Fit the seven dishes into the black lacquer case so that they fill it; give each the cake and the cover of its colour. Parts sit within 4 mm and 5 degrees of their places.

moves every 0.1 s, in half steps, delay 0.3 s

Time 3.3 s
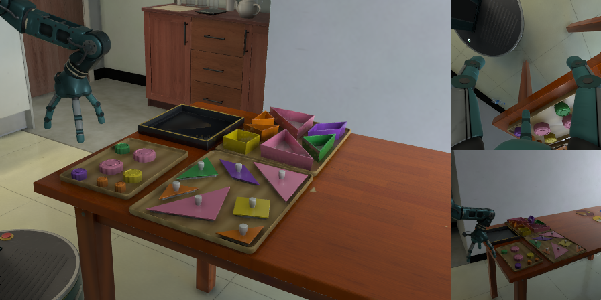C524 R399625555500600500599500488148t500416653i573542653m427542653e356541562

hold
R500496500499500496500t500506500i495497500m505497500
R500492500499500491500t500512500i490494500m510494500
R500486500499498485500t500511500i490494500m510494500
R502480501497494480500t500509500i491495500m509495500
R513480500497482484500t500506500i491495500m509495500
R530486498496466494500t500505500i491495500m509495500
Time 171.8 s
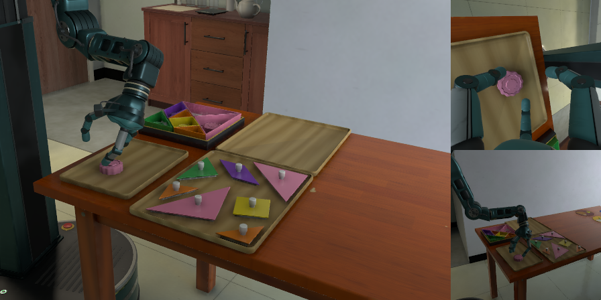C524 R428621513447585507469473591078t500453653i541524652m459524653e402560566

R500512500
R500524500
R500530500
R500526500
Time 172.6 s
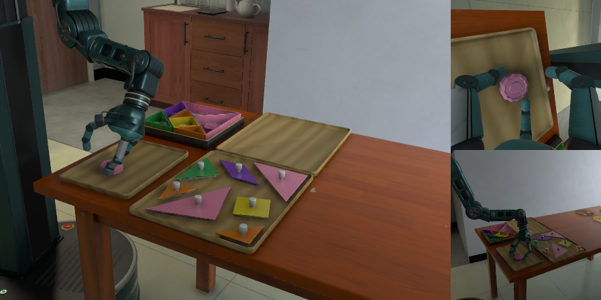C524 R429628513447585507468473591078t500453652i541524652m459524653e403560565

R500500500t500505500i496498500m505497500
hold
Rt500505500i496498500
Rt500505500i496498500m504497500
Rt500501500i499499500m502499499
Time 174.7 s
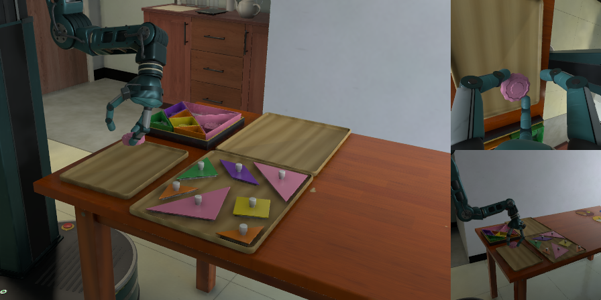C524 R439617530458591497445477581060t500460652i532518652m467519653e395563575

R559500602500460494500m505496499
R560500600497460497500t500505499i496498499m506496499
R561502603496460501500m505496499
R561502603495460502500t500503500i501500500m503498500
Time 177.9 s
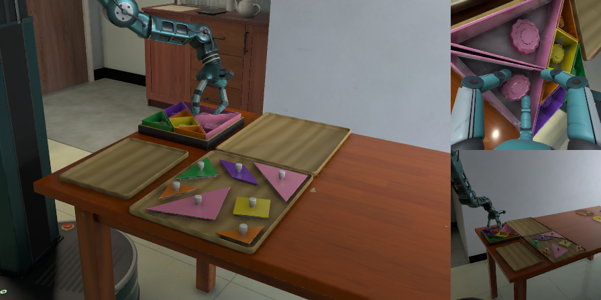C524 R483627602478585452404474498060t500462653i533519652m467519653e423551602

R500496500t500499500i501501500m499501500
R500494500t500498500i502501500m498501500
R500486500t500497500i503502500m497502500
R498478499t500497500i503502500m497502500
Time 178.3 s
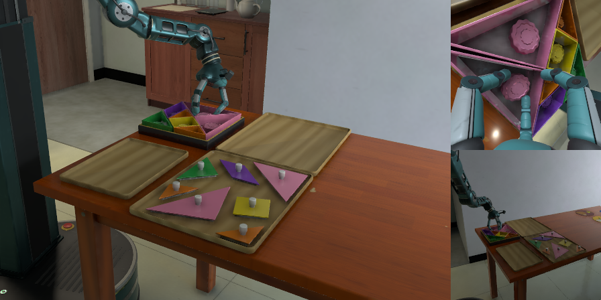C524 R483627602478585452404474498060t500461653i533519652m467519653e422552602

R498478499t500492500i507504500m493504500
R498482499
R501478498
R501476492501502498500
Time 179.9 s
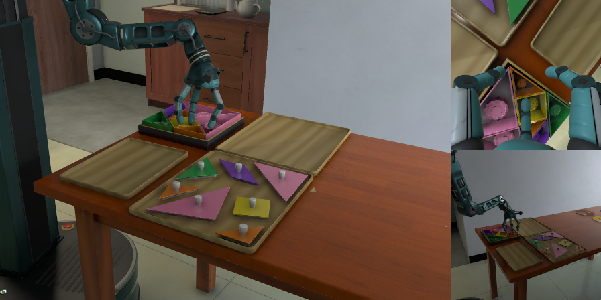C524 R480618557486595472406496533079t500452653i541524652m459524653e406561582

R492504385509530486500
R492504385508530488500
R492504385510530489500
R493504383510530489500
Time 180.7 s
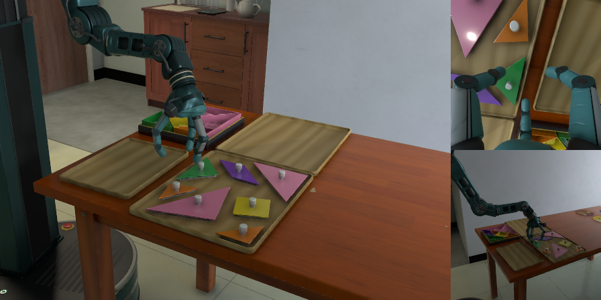C524 R476620507496600492430503572079t500452653i541524652m459524653e411557563

R497502448503514497500
R499500474501506498500
R499500491500502500500
hold
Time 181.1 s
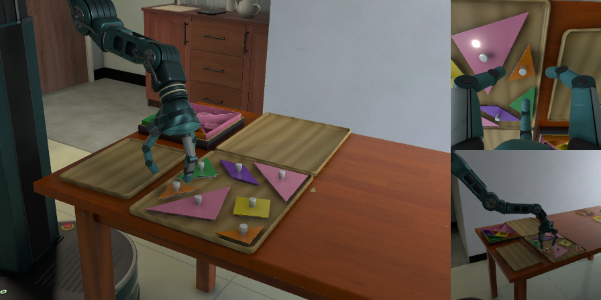C524 R475621488500600500445500583079t500452653i541524652m459524653e418548548

hold
hold
hold
Rt500505500i496498501m505497500
R501502503
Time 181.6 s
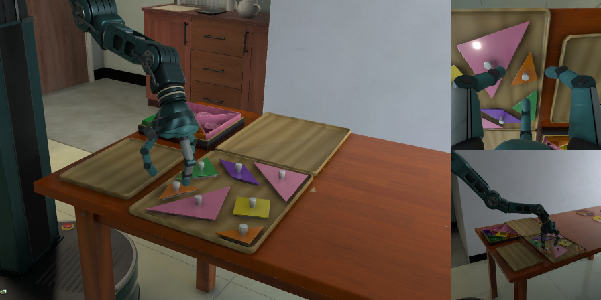C524 R475621485500600500446500584079t500452653i541524652m459524653e420546545

R502504501t500505500i496498500
R502506501t500505500i495497500m505497500
R500508500t500505500i495497500m505497500
R500510500t500505500m505497499
R500508500t500505500i495497500m505497499
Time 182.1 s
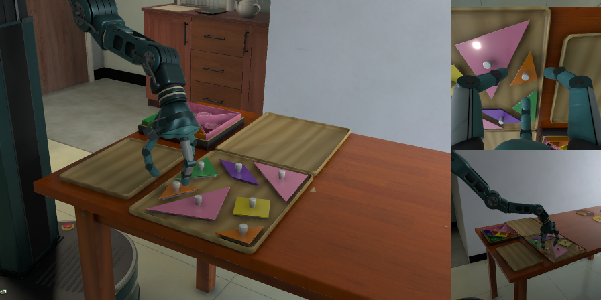C524 R475622486500600500446500584071t500456653i538522653m462522653e420546545

R502506501t500505500i495497500m505497500
R502508501t500505500i495497500
R500508500t500505500i495497500m504498500
R500510500t500505500i495497500m505497500
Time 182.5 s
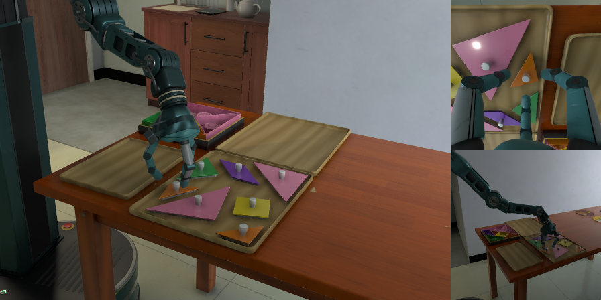C524 R475624486500600500446500584058t500462653i533519653m468518652e421545544

R500510500t500505500i495497500m505497500
R500508500t500505500i495497500m505497500
R500508500t500505500i495497500m505497500
R500508500t500505500i495497500m505497500
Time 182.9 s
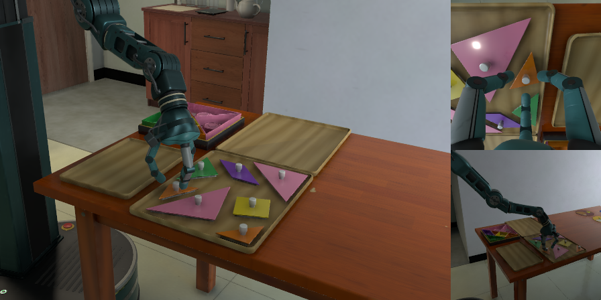C524 R475626486500600500446500584046t500469653i527515653m473516653e421544544

R500508500t500505500i495497500m505497500
R500508500t500505500i495497500m505497500
R500508500t500505500i495497500m505497500
Rt500505500i495497500m505497500
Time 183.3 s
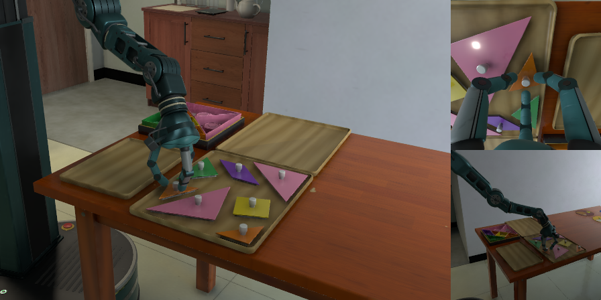C524 R475627486500600500446500584033t500475653i521512653m479512653e422543543

R500504500t500505500i495497500m505497500
Rt500505500i495497500m505497500
Rt500505500i495497500m505497500
Rt500505500i499499499m501499499
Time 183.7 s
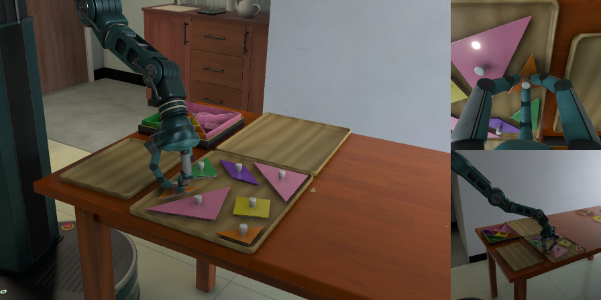C524 R475629486500600500446500584022t500480653i516509653m484509653e423542542

Rt500506497i491495495m509495495
Rt500512493i483490489m517490489
Rt500516490i477487484m523487484
R500498500
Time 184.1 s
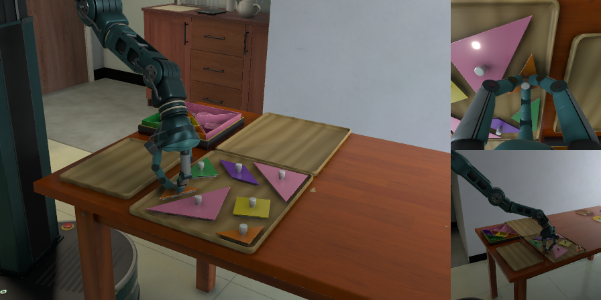C524 R475629486500600500446500584013t500485653i513507653m487507654e424542542

R500490500i478488485m522488485
R500478500
R500462500
R500446500
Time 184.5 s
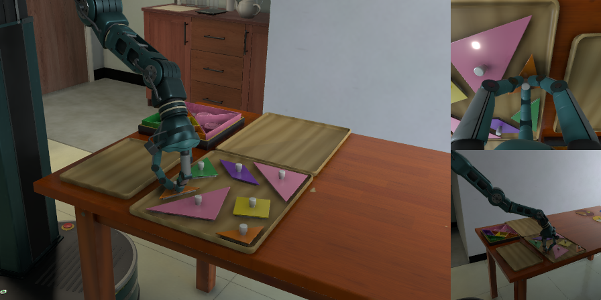C524 R475629486500600500446500584010t500487652i511506652m489507652e423542542

R499440502
R498446506
R499466521500508500500
R503482539500516500500
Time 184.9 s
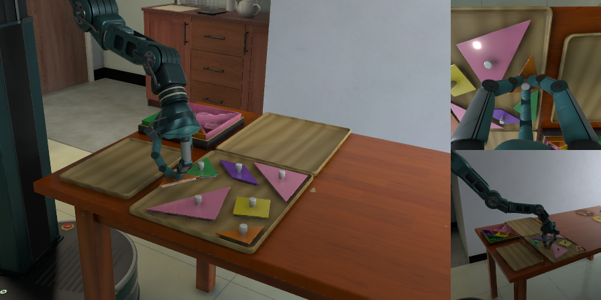C524 R475620486500600500446500584010t500487652i511506652m489507652e420546545

R502496571502526501500
R502498594502536501500
R503500610500542500500
R503500616500546500500
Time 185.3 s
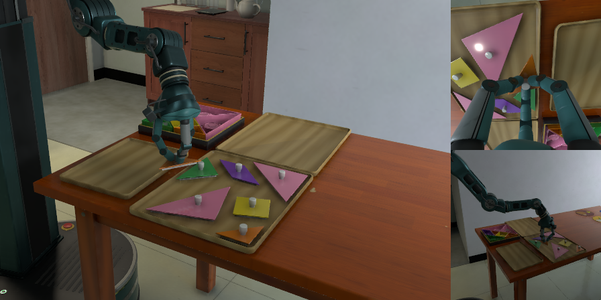C524 R476613492500600500453500588010t500487652i511506652m489507652e418549550

R503502616500546500500
R504500614501546503500
R503500616501546503500
R505500617502546501500
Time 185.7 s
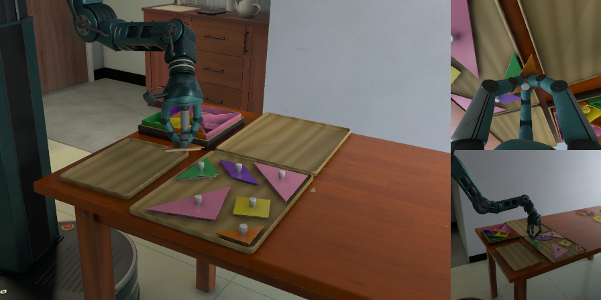C524 R476614516501600500483500599010t500487652i511506652m489507652e415555563

R505500617502544501500
R504502614502544501500
R503506603502540501500
R503508586502534501500
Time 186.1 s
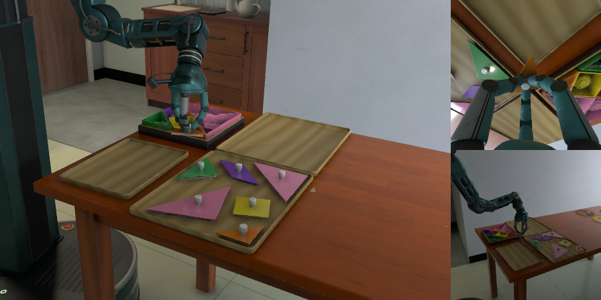C524 R477614540500600499517501598010t500487652i511506652m489507652e416557573

R503516556503522503500
R502520530503512503500
R500516511
R499510502
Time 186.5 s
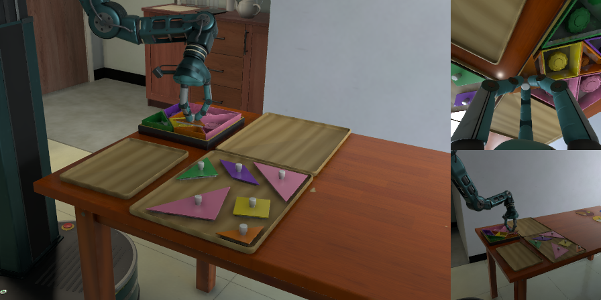C524 R478615561500600499543501590010t500487652i511506652m489507652e419556580

R500504500
hold
hold
hold
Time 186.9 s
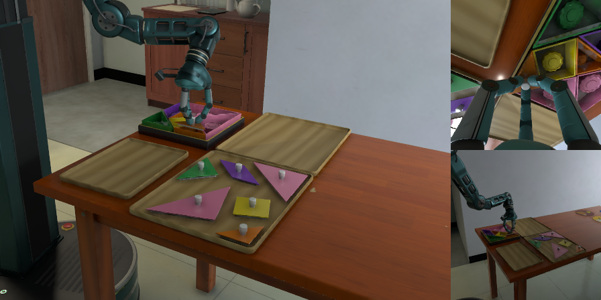C524 R478618563499600500546500589010t500487652i511506652m489507652e421555581

R500500500500502500500
R500500500500504500500i478489486m522489486
R499498502500506500500
R499498502501510503500
R502498501501508503500i478489486m522489486
R502500501499506502500i478489486m522489486
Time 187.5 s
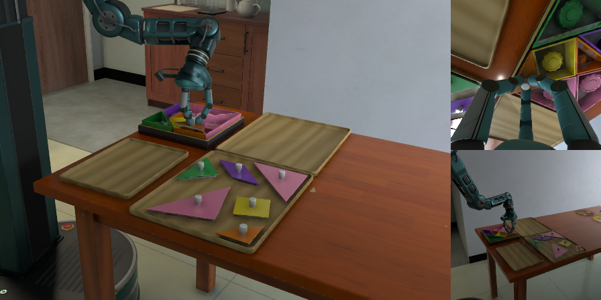C524 R478618563499600500547500588010t500487652i511506652m489507652e422555581

R500500500i478489486m522489486
Ri478489486m522489486
Ri478489486m522489486
Ri478489486m522489486
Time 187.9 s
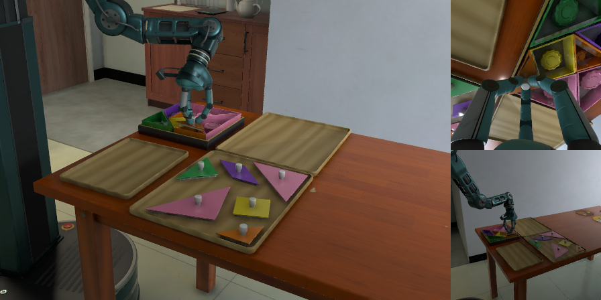C524 R478618563498600500552501585010t500487652i511506652m489507652e423554580

Ri478489486m522489486
Ri478489486m522489486
R500502500502498501500i478489486m522489486
R498508499501498503500i478489486m522489486
R498512499499498502500i478489486m522489486
R501512498i478489486m522489486
R503512499i478489486m522489486
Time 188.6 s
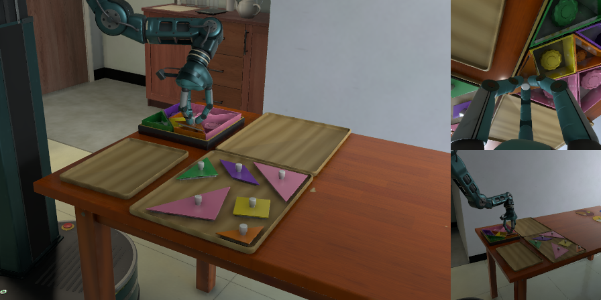C524 R478619563497600501552501585010t500487652i511506652m489507652e424553580

R503508499i478489486m522489486
R501506498i477489485m522489486
Ri477489485m522490486
R500506500i477489485m522490486
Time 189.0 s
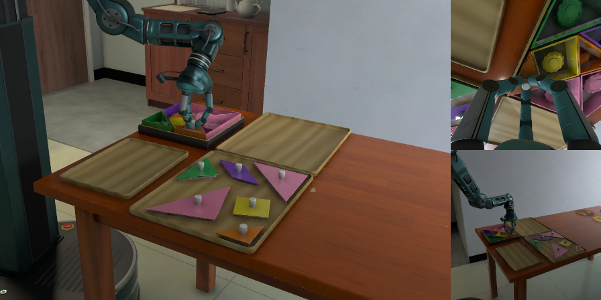C524 R478621563497600500552501586010t500487652i512507652m489506652e424553580

R500506500i477489485m522490487
Ri477489485m522490487
Ri477489485m522490487
R500502500i477489485m522490487
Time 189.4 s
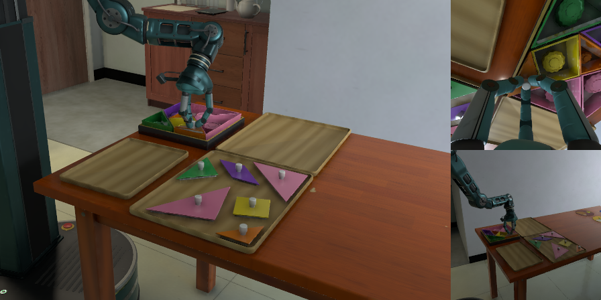C524 R478621563497600500552501586009t500487651i512507653m489506652e425553580

R500496500i477489485m522490487
R500486500i477489484m522490486
R500474500i477489485m522490486
R498468499i477489485m522490486
R498468499i477489485m522490486
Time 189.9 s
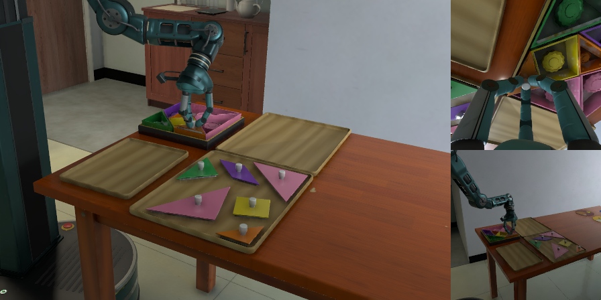C524 R478621563497600500551501586010t500487651i511507652m489506652e424553580

R498478499i477489485m522490486
R500488500i477489485m522490486
R500494500i477489485m522490486
Ri477489485m523490486
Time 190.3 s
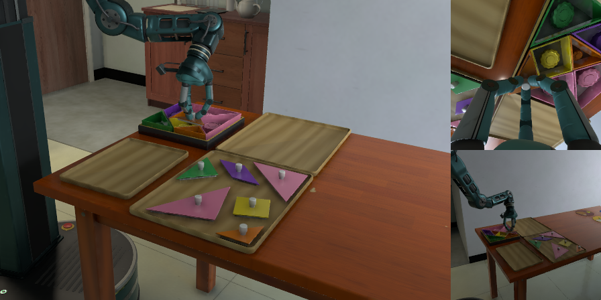C524 R478614563497600500552501586010t500487651i511507652m489507652e424553580

Ri477489485m523490486
Ri477489485m523490486
Ri477489485m523490486
R500502500i477489485m523490486
R500504500i477489485m523490486
R499508502501500496500i477490485m523490486
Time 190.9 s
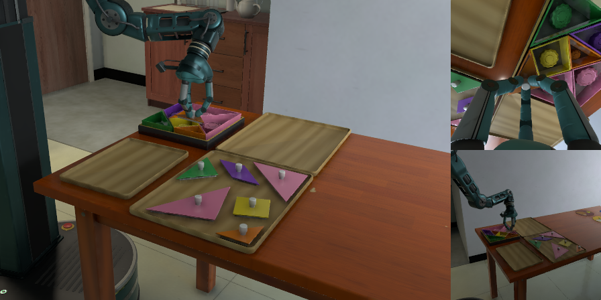C524 R478613563497600500552501586010t500487651i511507652m489506652e423554580

R499512502502500494500i477490485m523490486
R500514500504500495500i477490485m523491486
R501514498502500494500i477490485m523491486
R500516500502500494500i477490485m523491486
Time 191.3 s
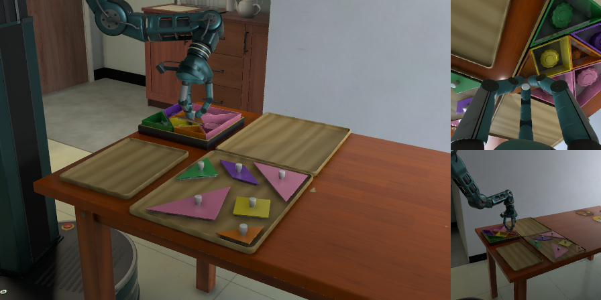C524 R478614563498600501552501586010t500487651i511507652m489506652e423554580

R499514502501500496500i477490485m523491486
R500514500501500496500i477490485m523491486
R500514500501500496500i477490485m523491486
R501514498i477490485m523491486
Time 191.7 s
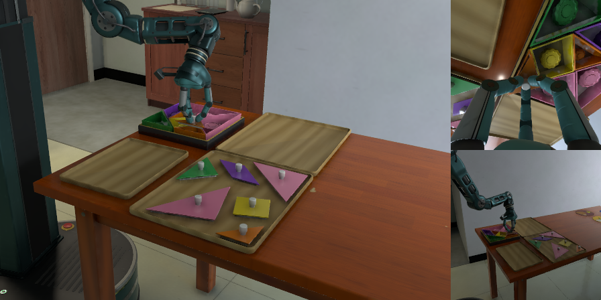C524 R478617563501600502551497586010t500487651i511507652m489506652e421555580

R503514499i477490485m523491486
R503510499i477490485m523491486
R502504501501498498500i477490485m523491486
R500504500i477490485m523491486
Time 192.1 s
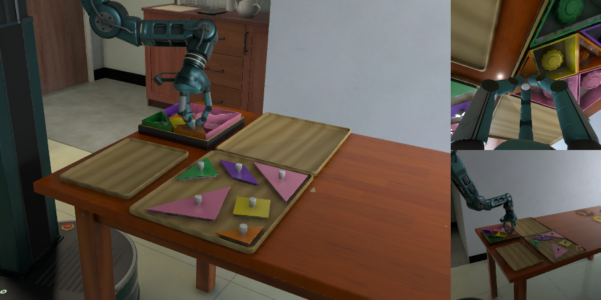C524 R478621563504600504551495586010t500487651i511507652m489506652e420555580

R500504500500500500500i477490485m523491486
Ri477490485m523491485
Ri477490485m523491485
Rt500511495i482492490m518493490
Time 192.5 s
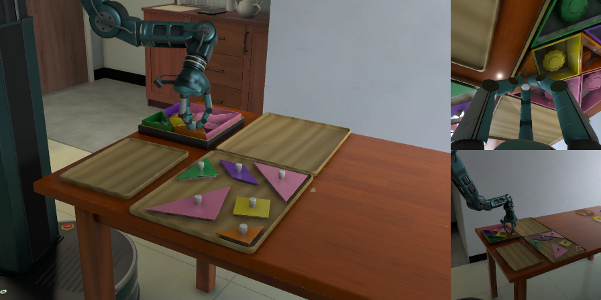C524 R479622563504600504551495586009t500487651i511506652m489507652e420555580

Rt500504498i494497497m506498497
R500502500t500499500i501500500m499500500
Rt500499500
Rt500498500i501501500m499501500
R499500502t500498500i502501500m498501500
R499496502t500494500i506503500m494503500
R500490500t500487500i511506499m489506499
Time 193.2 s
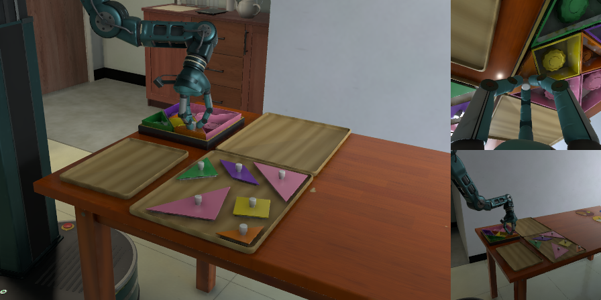C524 R479622563504600504551495586013t500485652i513507653m487507653e420555580

R500484500i511506500m489506500
R499478497
R500476494500496500500t500497501
R507482475499486502500
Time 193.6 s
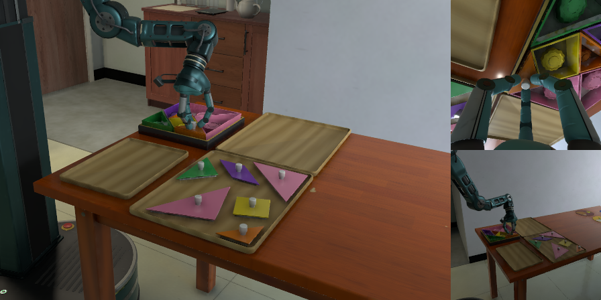C524 R479621563504600504551495586025t500479652i518510652m482510652e420555580

R515492452497476501500
R524498426497462501500
R530498405496452501500
R532496393496446501500
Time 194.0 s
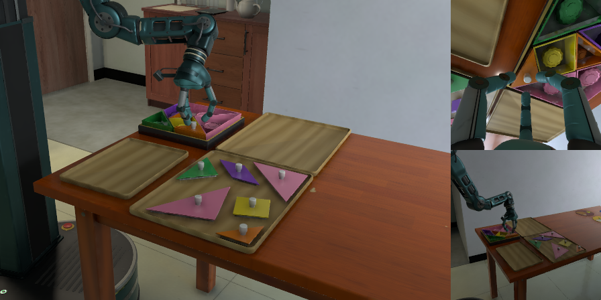C524 R479617562504600504549495587041t500471652i525514652m475514652e420555579

R532496393496444501500
R529498402496448501500
R523498417496458501500
R516498444497472501500
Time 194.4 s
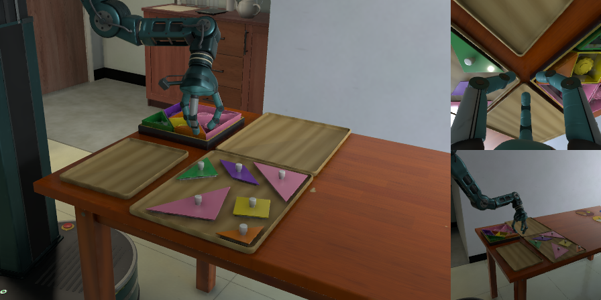C524 R484616545502600503521497598042t500470653i525515652m475515652e423553573

R509498474498486499500
R503500491499494497500
hold
hold
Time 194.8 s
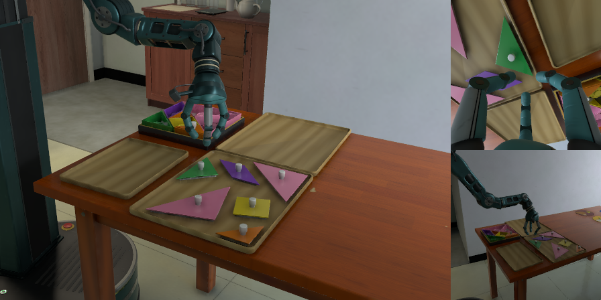C524 R490616524499600501485499599042t500470653i525515652m475515652e426550565

hold
B500500501
B502500509
B506500525
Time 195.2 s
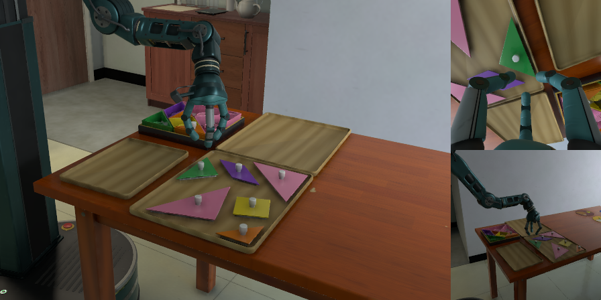C524 R490616523500600501482500598042t500470653i525515652m475515652e426550564

R501500503 B510500543
B512501558
R505502504 B514501566
B515501568
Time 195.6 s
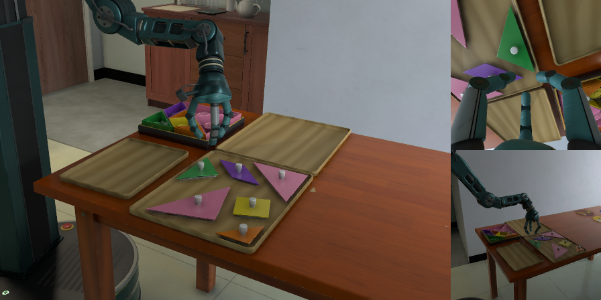C524 R494615528501600501478500597042t500470653i525515652m475515652e427550566

B515501564
B512501556
B509501542
B506500525
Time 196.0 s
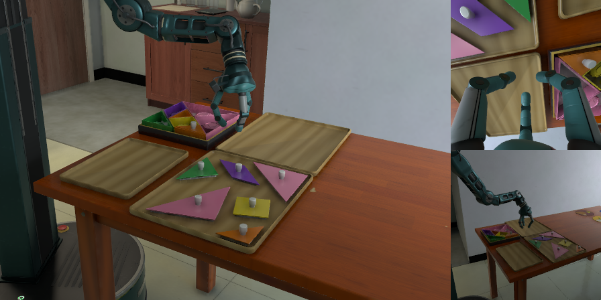C524 R509616554500600501460500591042t500470653i525515652m475515652e436550578

R497498497 B505500508
R498498495 B512500497
B527500492
B542500490
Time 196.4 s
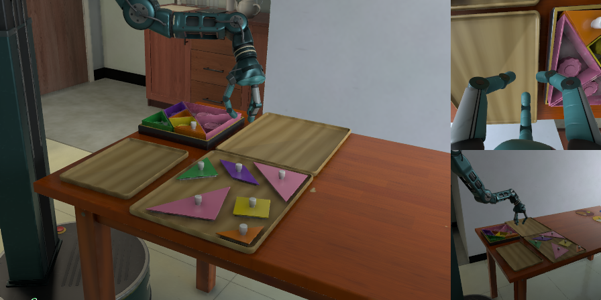C524 R515616570500600500450500587042t500471653i525515652m475515652e441550587

B552500490
B556500489
B553500489
B543500491
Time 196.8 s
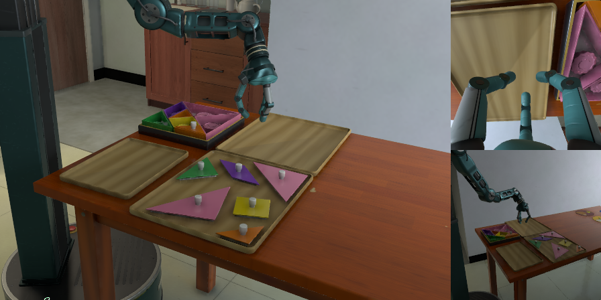C524 R524615568501600501451500587042t500471653i525515652m475515652e451550587

B530500493
B514500496
B503500495
B498500487
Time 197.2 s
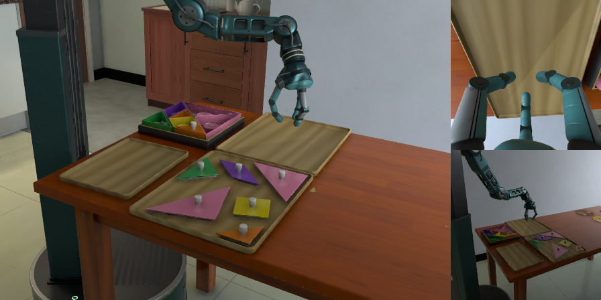C524 R549616566500600501454499589042t500471653i525515652m475515652e473550587

B499500475
R501500498 B500500463
B500500453
R503502497 B500500444
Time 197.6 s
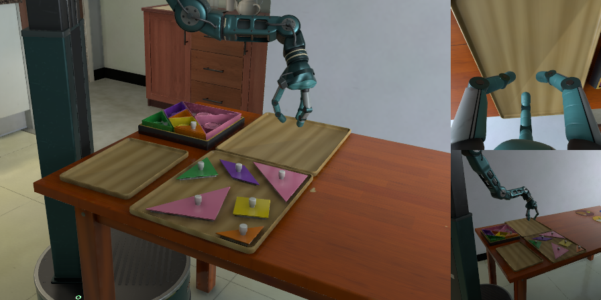C524 R549615562500600500457500590042t500471653i525515652m475515652e476550586

R499500497 B500500436
B499500429
R498500499500502500500 B499500425
R498500499 B499500423
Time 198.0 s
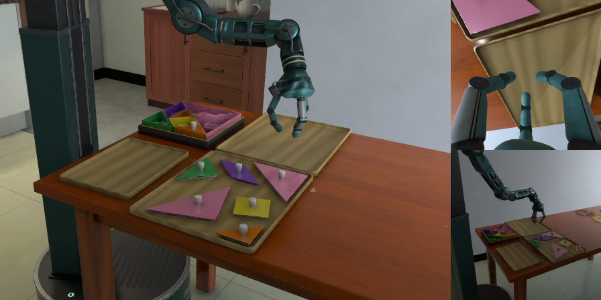C524 R544616541500600500470500596042t500471653i525515652m475515652e475550577

B500500421
B500500421
B500500424
B499500427
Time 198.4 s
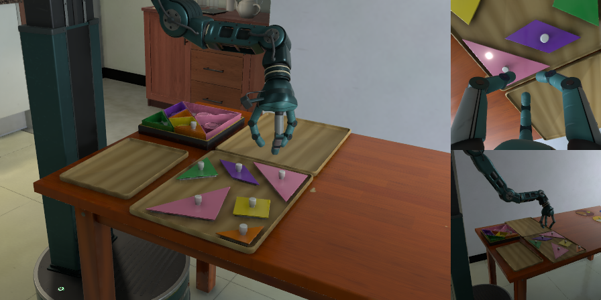C524 R529616512500600500494500600042t500471653i525515652m475515652e471550563

B499500432
B499500439
B500500448
R502500501 B500500458
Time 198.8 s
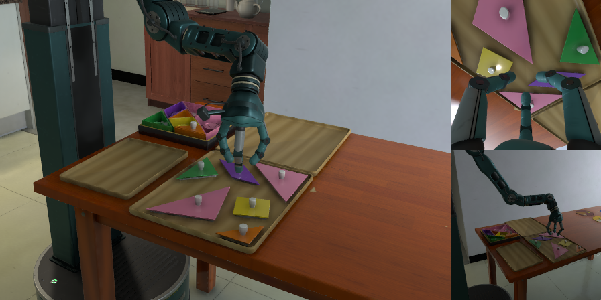C524 R511616490500600501514499599042t500471653i525515652m475515652e463550549

B500500468
R504500501 B500500479
B500500490
R501500503500498500500
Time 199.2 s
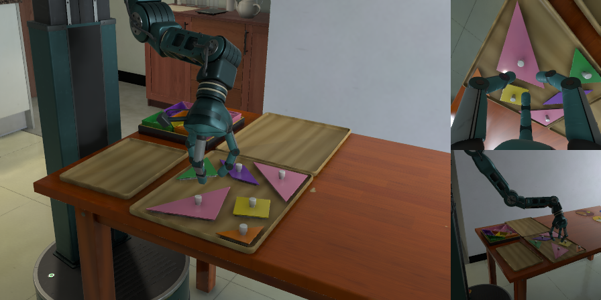C524 R492616474500600500531499595042t500471653i525515652m475515652e455550541

hold
R502500501
hold
hold
